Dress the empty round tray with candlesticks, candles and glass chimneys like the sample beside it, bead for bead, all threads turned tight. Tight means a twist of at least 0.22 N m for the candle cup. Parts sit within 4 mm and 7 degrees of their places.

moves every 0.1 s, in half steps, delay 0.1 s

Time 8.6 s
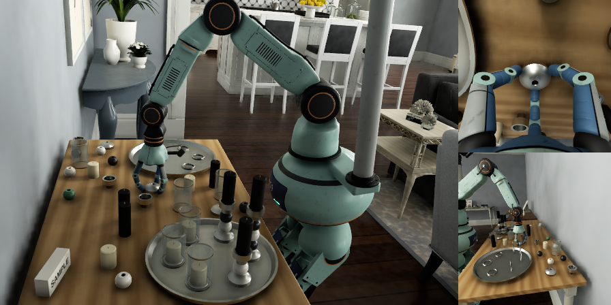C523 R452662542499600500476500403050t500468647i529517647m471517647e497524542

R500502500i485490494
R500492500m514492495
R499478502
R500456508
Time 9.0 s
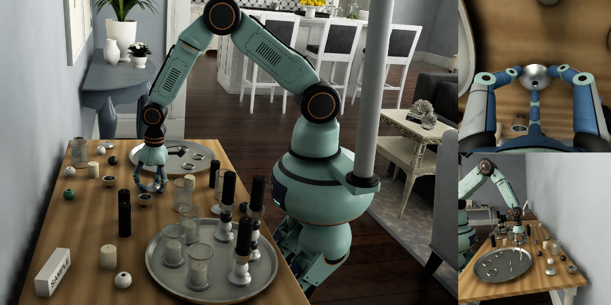C523 R452661542499600500476500403048t500469647i528517646m472517646e499523542

R497438516500502500500
R495424532
R493418552500502500500
R492420571
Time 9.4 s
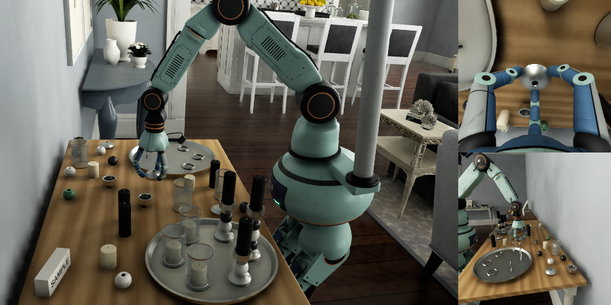C523 R451646547499600500475500403048t500469647i528517646m472517646e506513545

R490432578501502498500
R487442586501504498500
R489454588
R490464585500502500500
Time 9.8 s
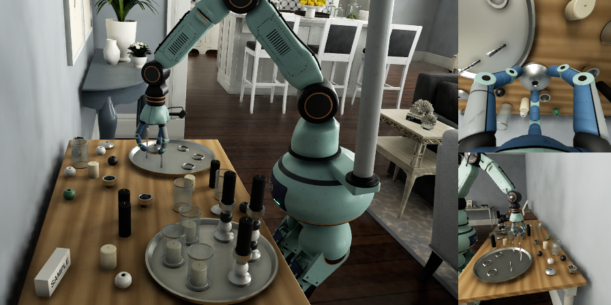C523 R449632565500600500473500404048t500469647i528517646m472517646e511509553

R489476572
R491492552502502501500
R494502534
R498502514500502500500
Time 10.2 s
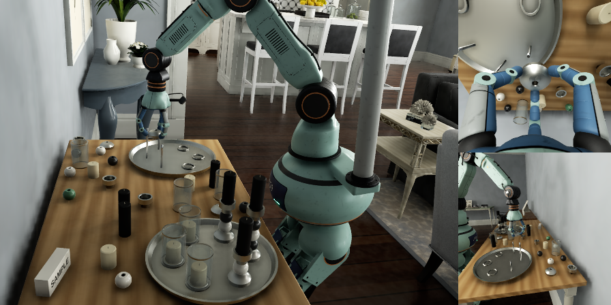C523 R447628579499600500472500404048t500469647i528517646m472517646e511510558

R501500504
hold
Ri486489495
R504504501
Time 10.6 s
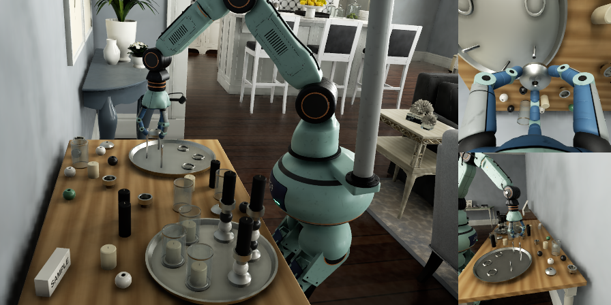C523 R447628580500600500472500404048t500469647i528517646m472517646e511510559

R523524507
R540542514
R528538510
R506524502
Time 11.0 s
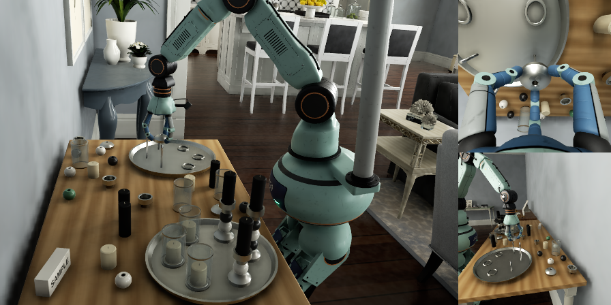C523 R452635582499600500472500404048t500469647i529516647m472517646e511511560

R497518497
R498516499
R500512500
R500514500
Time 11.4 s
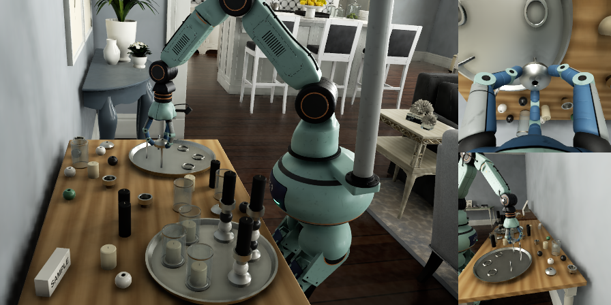C523 R452639582500600500472500404048t500469647i529516647m472517646e509513561

R500524500
R500534500
R500546500
R500556500
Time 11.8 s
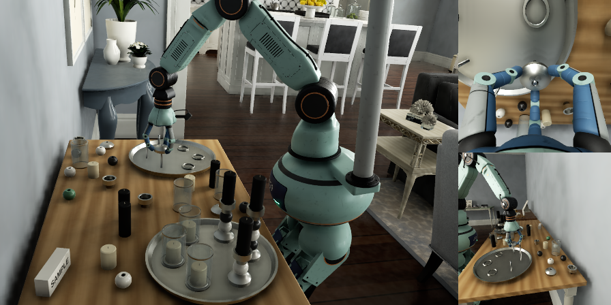C523 R452646582500600500472500404048t500469647i529516647m472517646e505517562

R500556500
R500552500
R500540500
R501532498m513491495
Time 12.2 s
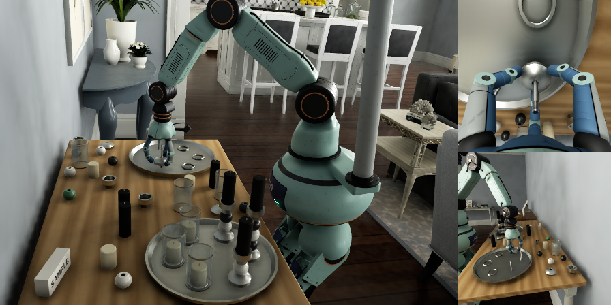C523 R452658582500600500471500404048t500469647i529516647m472517646e500524564

R501518498
R500510500
hold
hold
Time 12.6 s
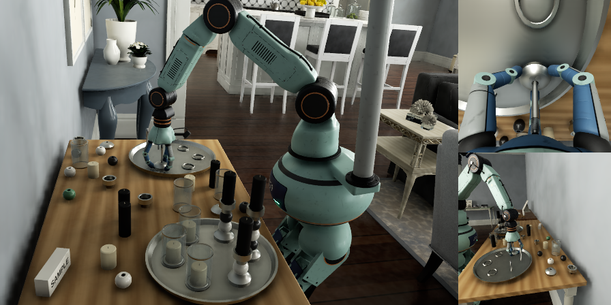C523 R452660582500600500471500404048t500469647i529516647m472517646e498525564

Rt500509497i489492496m510493497
Rt500503499i496497499m503498499
Rt500499500i501500500m499501500
Rt500497500i503502500m497502500
Rt500495500i505503500m496502500
Rt500490500i508505500m492504500
Rt500492500i509505500m491505500
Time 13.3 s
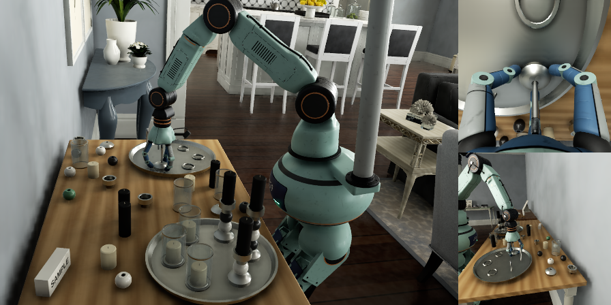C523 R452660582500600500471500404058t500463647i532518646m469519646e499525564

Rt500495500i508505500m491505500
Rt500499500i506504500m493504500
hold
R500498500m497501500
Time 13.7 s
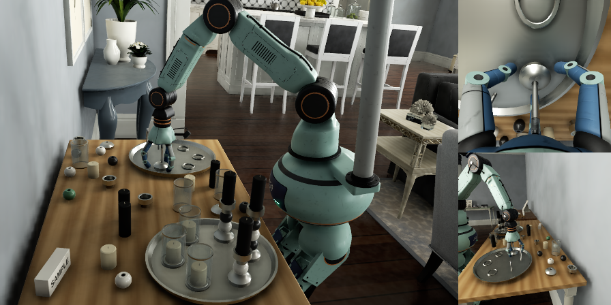C523 R452660582500600500471500404073t500458647i539523646m460523646e499525564

R500480500i501501500m499500500
R500456500i497498500m503498500
R502432499i496497500m504497500
R501414496m504498500
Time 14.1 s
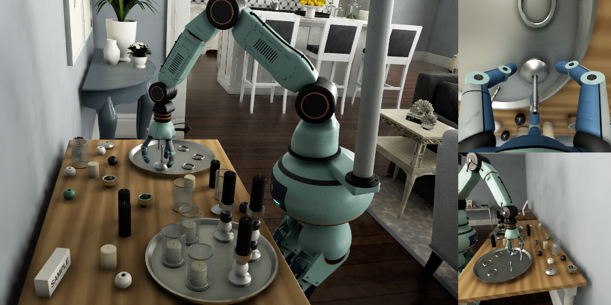C523 R452651582499600500472500404071t500458647i539522646m461522646e503519563

R501406484501500498500
R500408465t500505500i496498500m504498500
R500426435i496498500m504498500
R501448411t500505500i496498500m504498500
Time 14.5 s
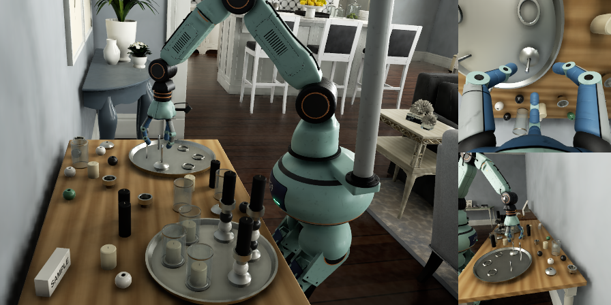C523 R452632574500600500472500404063t500462647i535520646m465520646e512508556

R503464399t500503500i496498500m504498500
R502474394i498499500m502499500
R501484390t500506499i494496499m506496499
R500490392t500503499i498499499m502499499
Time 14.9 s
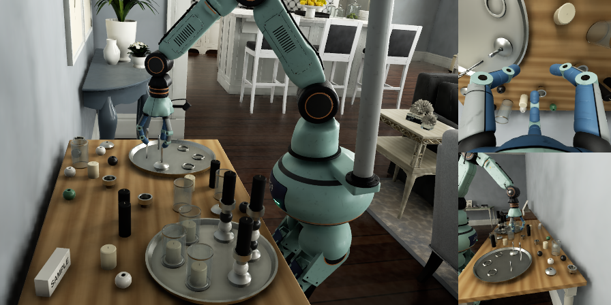C523 R452626551500600501472501404055t500465647i531518646m468518646e517504546

R503494390500498500500t500506498i493496498m507496498
R502496392t500497501i501501501m499500501
R501498390t500497501m499501501
R500502392
